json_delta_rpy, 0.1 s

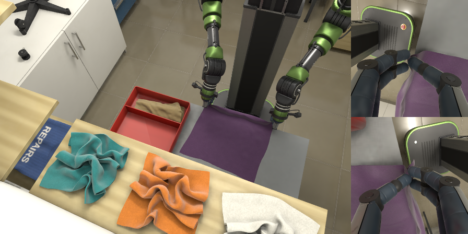R 294 -155 56, -16 0 -99, -98 9 16, 0, tips 0 -6 144, 12 6 145, -12 6 146. L 294 167 57, -16 0 -99, 98 10 -16, 0, tips 0 7 143, 12 -8 145, -12 -8 145. Base. Camera 968 38 1183, -42 -24 -88, -38 92 -8

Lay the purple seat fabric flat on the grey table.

{"right": {"position": {"x": 0.0, "y": -0.2, "z": -3.5}, "rotation": {"roll": -0.1, "pitch": -0.5, "yaw": 0.3}}, "left": {"position": {"x": 0.6, "y": 0.4, "z": -3.1}, "rotation": {"roll": -0.4, "pitch": -0.5, "yaw": -0.1}}}
